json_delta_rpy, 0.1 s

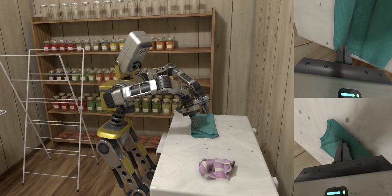R 466 46 893, 38 -19 -91, -81 41 -42, 2. L 496 334 876, 42 3 -91, -91 -6 -42, 3. Base. Camera 724 -1401 1535, -35 89 -30, 93 36 -4

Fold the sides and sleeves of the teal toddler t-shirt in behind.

{"right": {"position": {"x": -2.2, "y": -0.3, "z": -2.0}, "grip": 0.00}, "left": {"grip": 0.05}}
